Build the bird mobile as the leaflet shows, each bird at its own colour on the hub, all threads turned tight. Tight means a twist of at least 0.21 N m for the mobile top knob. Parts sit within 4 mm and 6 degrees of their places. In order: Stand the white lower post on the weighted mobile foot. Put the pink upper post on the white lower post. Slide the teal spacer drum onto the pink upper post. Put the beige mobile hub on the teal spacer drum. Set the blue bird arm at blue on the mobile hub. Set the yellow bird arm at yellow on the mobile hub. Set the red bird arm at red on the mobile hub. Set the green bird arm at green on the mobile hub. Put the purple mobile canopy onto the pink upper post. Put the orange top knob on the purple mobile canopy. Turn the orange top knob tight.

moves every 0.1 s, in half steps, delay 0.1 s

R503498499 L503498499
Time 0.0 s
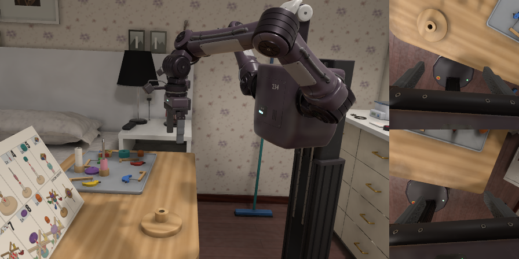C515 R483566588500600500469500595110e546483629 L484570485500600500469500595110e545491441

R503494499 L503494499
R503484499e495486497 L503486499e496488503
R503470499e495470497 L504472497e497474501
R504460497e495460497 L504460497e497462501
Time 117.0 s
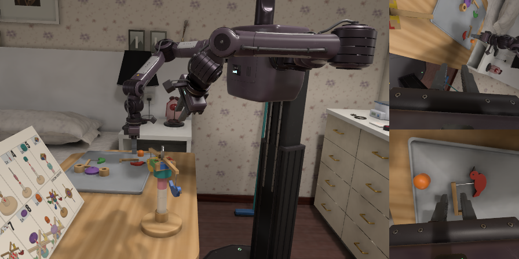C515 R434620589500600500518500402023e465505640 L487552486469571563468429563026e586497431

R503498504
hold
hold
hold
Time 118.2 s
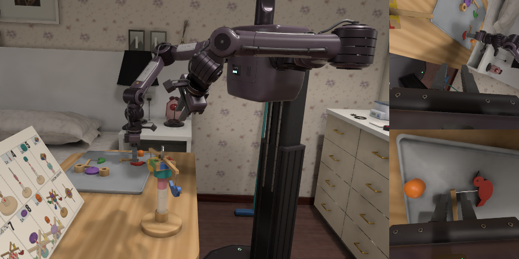C515 R434629589500600500519500402019e464509636 L487552486469571563468429563026e586497431

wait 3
R502498501
hold
hold
R508472488495520497500 L503510513
R517448471490544493500 L504524524
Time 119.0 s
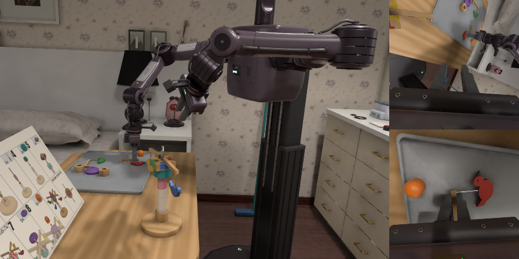C515 R434629589500600500519500402009e464509636 L487552486469571563468429563026e586497431

R531442448486568488500 L505534534e487502498
R543448428484586483500 L505540538
R548452417483592476500 L503542542
R548454412483594471500e499506497 L504546545
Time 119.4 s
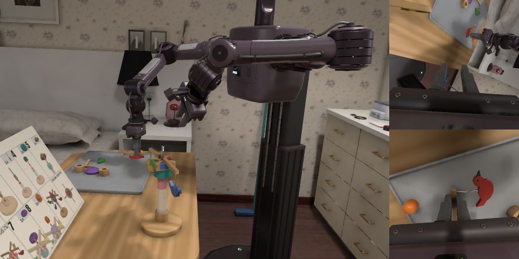C515 R440618578506599489470491405009e467509641 L488559493469571563468429563026e584498431

R548458412488594467500 L504546545
R549458411489592463500 L505546543
R551458412491590460500 L504544540
R551458412491590455500 L505538538
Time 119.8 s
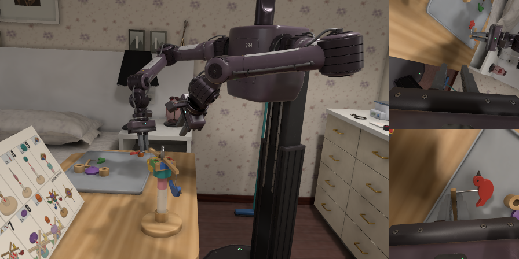C515 R451608559515595472414498449009e467511641 L488569502469571563468429563026e579502431

R551460412493586452500e495516484 L504532533
R550462413497584449500 L503528530
R548462412499582444500 L504524524
R548462412500580442500 L504518518
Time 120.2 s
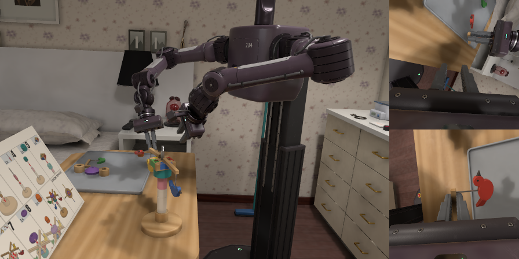C515 R462600539523586455406531511009e466515639 L488577510469571563468429563026e574505432

R548462419500572442500 L504510511
R543466428501564445500
R534474441503550454500
R525480454503536463500
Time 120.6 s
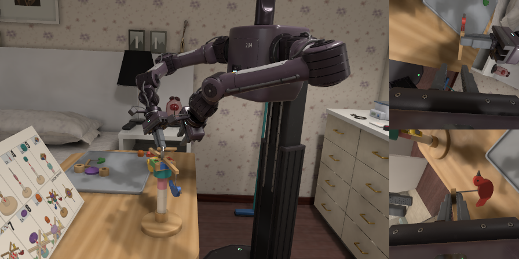C515 R472592521530575441446564555009e466522634 L488580512469571563468429563026e573506432

R513488478502520479500
R505496494
hold
hold
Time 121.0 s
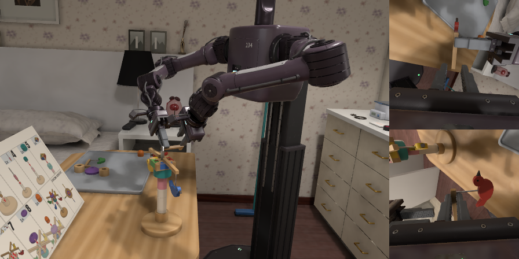C515 R476589515532571437468571563009e466526631 L488580512469571563468429563026e573506432

hold
R501498503
L500500500
R499500502 L499500502
L499500502
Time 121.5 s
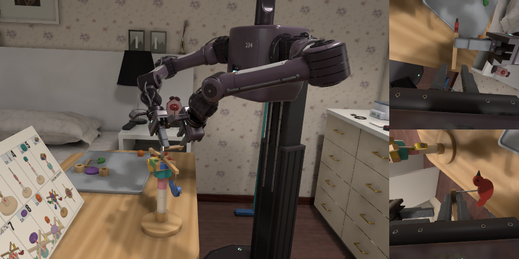C515 R475589515532571437468571563009e466525631 L488580512468571563468429563026e573506432

R501498503
hold
hold
L496514516500498500500
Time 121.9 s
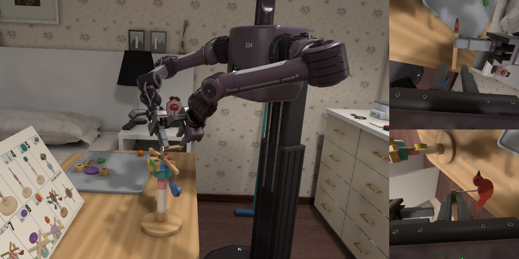C515 R475589515532571437468571563009e466525632 L488580512469571563468429563026e572507432

L491528531
L487534534501498498500
L487532531
L489524526
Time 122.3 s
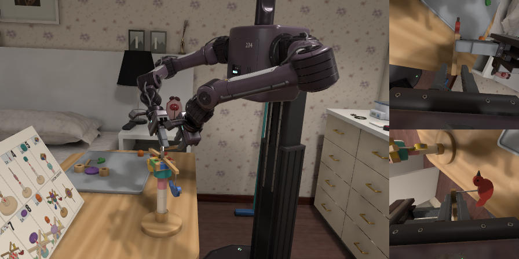C515 R475589515532571437468570563009e466525632 L485586518468571563467429562026e567510434

L494518517500500500474
L499508511
hold
L502500501
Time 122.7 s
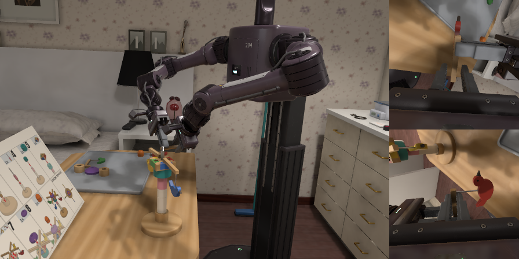C515 R475589515532571437468571563009e466525632 L484590521469571563467429562026e563513435

hold
R502500501
hold
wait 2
R502498501500502500514
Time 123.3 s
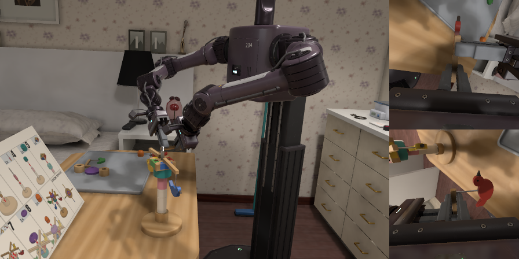C515 R475590515532571437468571563009e466526631 L484590521468571563467429562009e563513435

hold
R502498501
hold
hold
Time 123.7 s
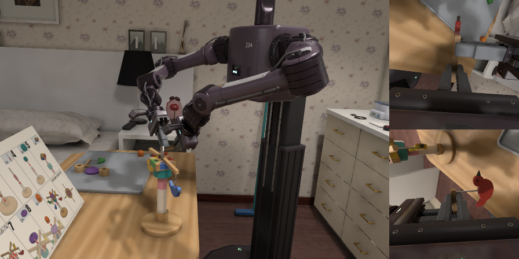C515 R475590515532571437468571563014e466526632 L484590521469571563467429563009e562513435

hold
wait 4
R503500499
hold
hold
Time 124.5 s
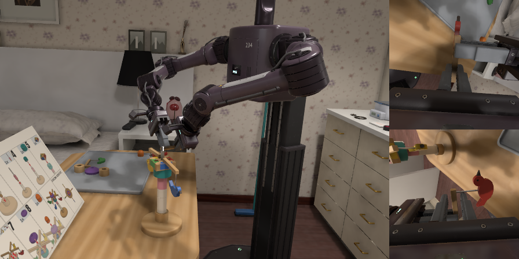C515 R475590515532571437469571564023e466526632 L484590521468571563467429562009e563513435

hold
R493476523e500480518
R481456546499498502500e503464538
R469464571503494508500 Le496492500
R460484589509490513500 L502496501496502503500
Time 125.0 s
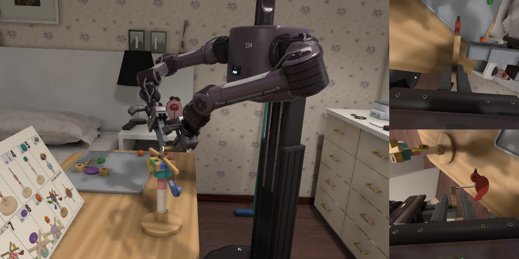C515 R474586518532571437468570563023e467522636 L484590521468571563467429562009e563513435

R455500598510488516500 L505484489484520514500
R454508600510488516500 L507472477472540529500
R455514598512488517500 L507468468466550532500
R455516598512486515500 L507470463464554531500
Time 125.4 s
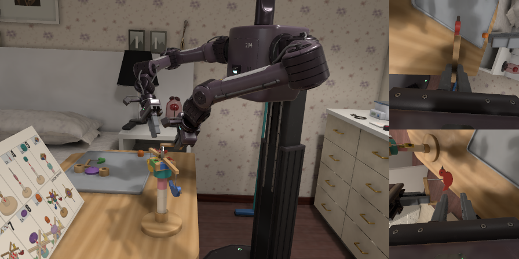C515 R464584538528577443457563564023e471515648 L484587519469573561479433571009e562508435

R454516600512486515500 L507474459464556531500e495456502
R455518598512486515500e517480524 L505476458467558530500e495454502
R455518598512486515500 L504476457468558529500e493454505
R455516598512486515500 L505478455467560526500e494460504
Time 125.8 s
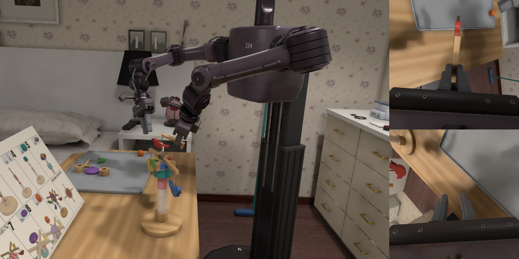C515 R452588562523586454442550564023e476510655 L485581510474582550533458585009e562499435

R455518598513486513500 L504480453468562524500e492464507
R455518598513486513500 L503480454469562522500e492466507
R455518598512486513500 L501482453470562521500e492466507
R455518598512486513500 L502482452470564519500e490462511
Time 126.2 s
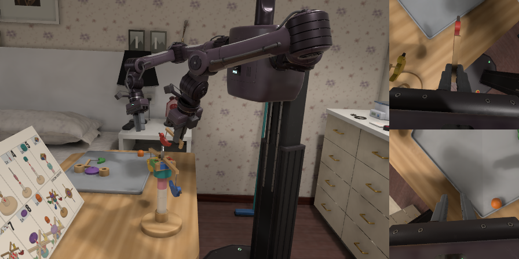C515 R441592584518591464430538561023e479508659 L486576500480589540574487566009e562490436

R456518597513484513500 L504482453472566515500e490462511
R456518597513484513500 L502482452473566513500e487466513
R455518598514486512500 L502484452475566514500e487464516
R455518598514486512500 L503486450476568512500
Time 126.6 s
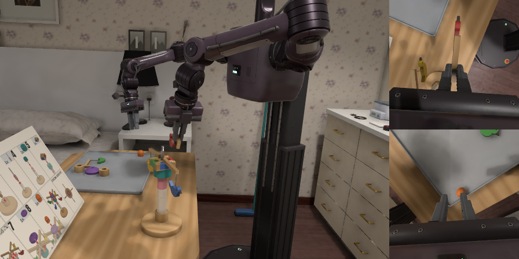C515 R430597605513596474420526555023e481507661 L486573490485595529597508523009e560482438

R456518597514484512500 L503484450476568508500
R456518597515484510500 L503484450477568506500
R455520598517484511500 L502484452478570504500e484482514
R456520597515484510500 L501486449479570503500
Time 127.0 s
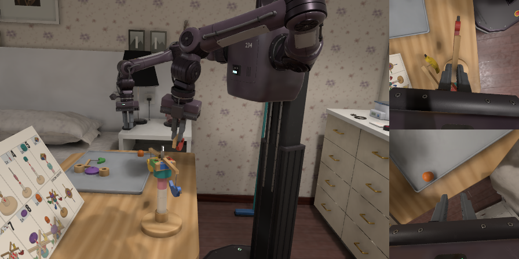C515 R420601627508599485413514547023e480507660 L486569479491598517594514470009e559475441

R460516589513486509500 L501486449479570501500e482488513
R463514582513486509500 L502486452482568500500e480492512
R469510567512488508500 L503490459486562497500e482490513
R478506547508492506500 L502492465488550496500
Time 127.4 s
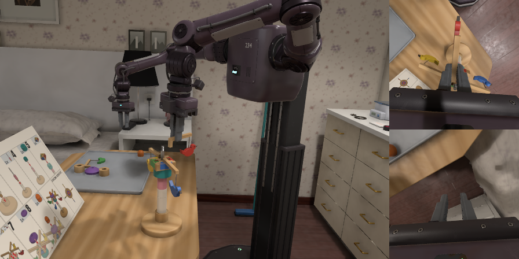C515 R410605647503600496407504537023e477509657 L486566468496600506565507425009e556472443

R489502526505496503500 L502494479492528498500
hold
hold
hold
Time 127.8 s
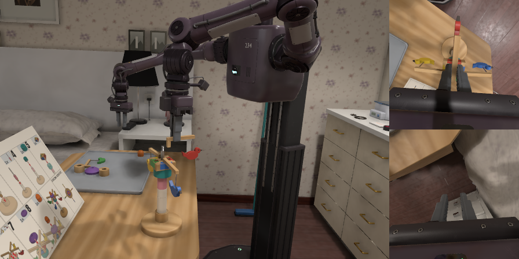C515 R406607654501600500406501534023e475510654 L485565463499600500546500411009e555470445

hold
hold
R504498497
R504498496
hold
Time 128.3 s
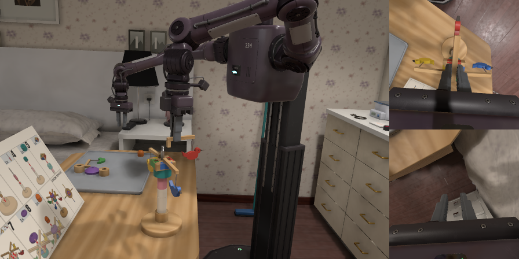C515 R406607654500600500406500534023e475510654 L486565463499600500546501411009e555470445

hold
hold
L505518498
L505536498
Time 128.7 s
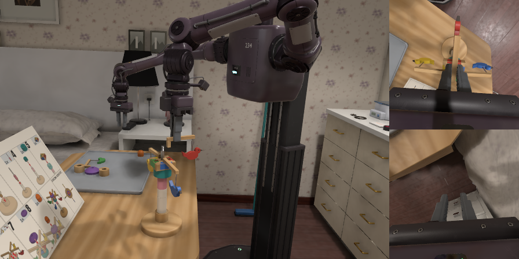C515 R406607654500600500406500534023e475510654 L485566463499600500546501411009e555470445

L503538499
L501528498
L504514500
R504498500 Le494508499
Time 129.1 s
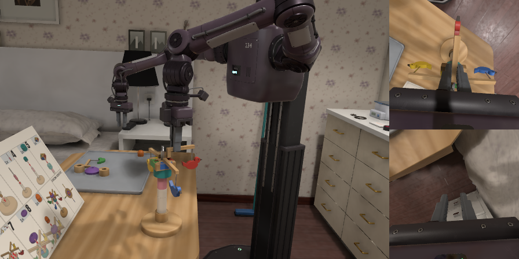C515 R406607654500600500406500534023e475510654 L486573463499600500546500411009e553474444

hold
hold
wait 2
L504500497
hold
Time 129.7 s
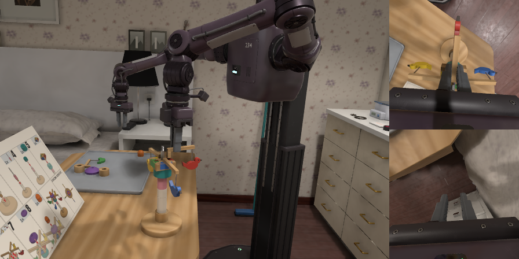C515 R406607654500600500406500534023e475509654 L486573463499600500546501411009e553474444

hold
hold
L503500499498500499500
L503502499
L503506499
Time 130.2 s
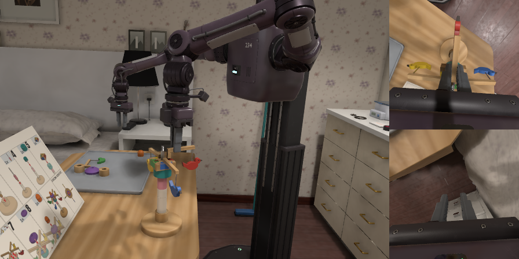C515 R406607654500600500406500534023e475509654 L486573463499600500546500411009e553474444

L503508499
L503510499
L503510499
L503510499
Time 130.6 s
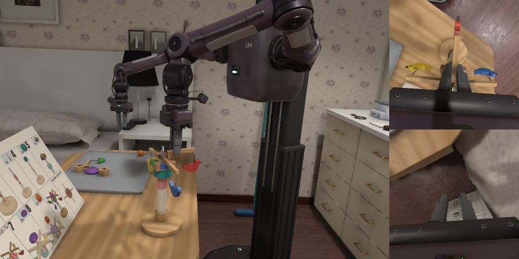C515 R406607654500600500406500534023e475509654 L486575463500600499546500411009e552475444

L503510499e492514498
L503510499e493518496
L503510499e496518496
L503510499e495516497
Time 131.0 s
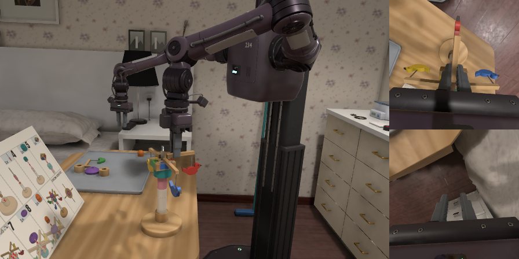C515 R406607654500600500406500534023e475509654 L486578463500600499546500411009e552478443

Le494510499
hold
hold
L503500499
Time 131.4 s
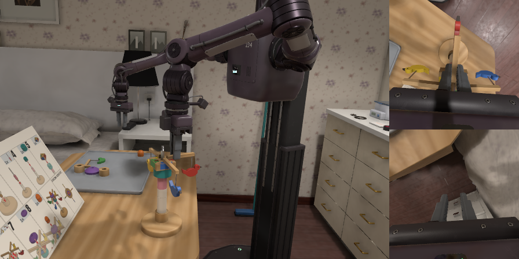C515 R406607654500600500406500534023e475509654 L486579463499600499546500411009e552480442

hold
L503500499
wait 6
L503498499500500500514
hold
hold
hold
